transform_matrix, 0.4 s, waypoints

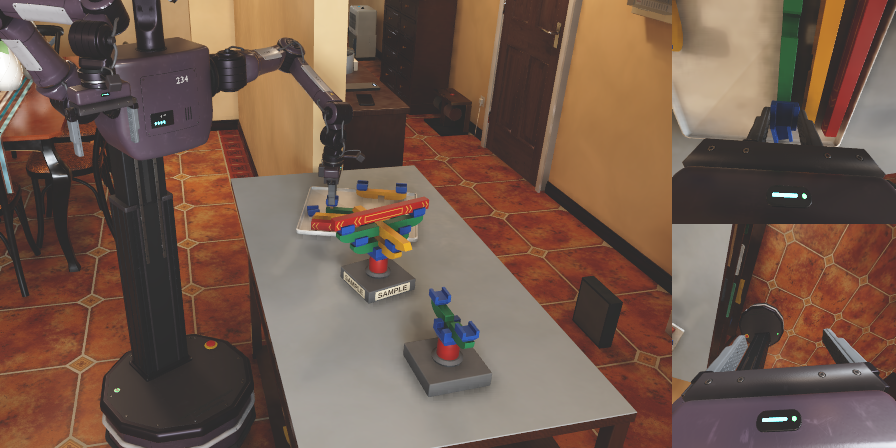R 410 -305 496, 0 1 -100, 0 -100 -1, 110. L 245 486 71, 1 0 -100, 66 -75 0, 37. Base. Camera 1642 -834 977, -64 61 -46, 68 73 2
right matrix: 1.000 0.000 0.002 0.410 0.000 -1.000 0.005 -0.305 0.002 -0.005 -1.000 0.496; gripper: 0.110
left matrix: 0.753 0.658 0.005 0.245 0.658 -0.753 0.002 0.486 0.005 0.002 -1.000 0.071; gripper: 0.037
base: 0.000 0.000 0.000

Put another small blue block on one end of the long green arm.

right matrix: 1.000 0.000 0.002 0.409 0.000 -1.000 0.005 -0.305 0.002 -0.005 -1.000 0.496
left matrix: 0.753 0.658 -0.001 0.244 0.658 -0.753 -0.006 0.486 -0.005 0.004 -1.000 0.069; gripper: 0.000
